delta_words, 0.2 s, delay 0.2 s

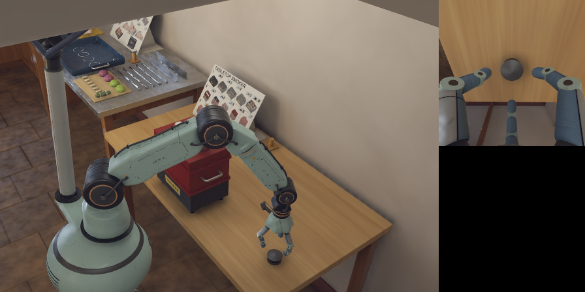R 230 1212 1106, -1 100 0, 100 1 10, 79, tips 0 -48 146, 41 23 146, -41 24 147. Base. Camera 1301, 1 58 82, 100 -2 0

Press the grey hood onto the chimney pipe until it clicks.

R right 1 down 14 tipaway 0 open 1t500500500i500500500m500500500
